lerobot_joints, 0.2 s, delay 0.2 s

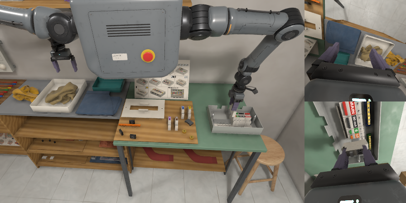R joints 51 92 -112 99 -29 -7 9, 190 -568 149, 1 0 -100, -99 11 -1, 44. L joints -12 102 -5 128 -69 -1 129, 310 436 378, 0 0 -100, 0 100 0, 94. Torso joints 742. Base. Camera -668 -65 926, 77 0 -64, -2 -100 -3
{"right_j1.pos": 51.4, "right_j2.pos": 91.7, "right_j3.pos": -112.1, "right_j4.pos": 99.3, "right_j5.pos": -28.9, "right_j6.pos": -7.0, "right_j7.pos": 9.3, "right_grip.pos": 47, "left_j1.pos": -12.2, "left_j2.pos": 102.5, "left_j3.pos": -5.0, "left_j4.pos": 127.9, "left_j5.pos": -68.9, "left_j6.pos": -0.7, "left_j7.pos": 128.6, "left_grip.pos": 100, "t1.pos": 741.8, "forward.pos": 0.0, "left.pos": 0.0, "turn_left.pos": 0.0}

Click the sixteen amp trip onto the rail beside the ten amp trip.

{"right_j1.pos": 49.2, "right_j2.pos": 87.5, "right_j3.pos": -113.4, "right_j4.pos": 95.2, "right_j5.pos": -25.4, "right_j6.pos": -6.1, "right_j7.pos": 10.2, "right_grip.pos": 36, "left_j1.pos": -12.0, "left_j2.pos": 102.5, "left_j3.pos": -5.0, "left_j4.pos": 127.9, "left_j5.pos": -68.9, "left_j6.pos": -0.7, "left_j7.pos": 128.5, "left_grip.pos": 100, "t1.pos": 741.8, "forward.pos": 0.0, "left.pos": 0.0, "turn_left.pos": 0.0}
